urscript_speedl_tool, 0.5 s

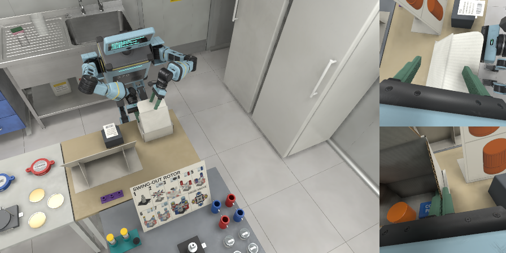R -283 1366 1136, 38 39 -84, -91 0 -41, 2. L -179 1220 1153, -38 83 -41, -40 26 88, 88. Base. Camera 1483, 4 78 62, 100 -5 0

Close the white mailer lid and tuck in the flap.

speedl(in_tool([0.000, 0.000, 0.000, 0.00, 0.00, 0.00]), a=5) # right
rq_move(255) # right
speedl(in_tool([-0.048, 0.037, 0.082, 0.00, 0.00, 0.00]), a=5) # left
rq_move(44) # left
set_base([0.000, 0.000, 0.000])
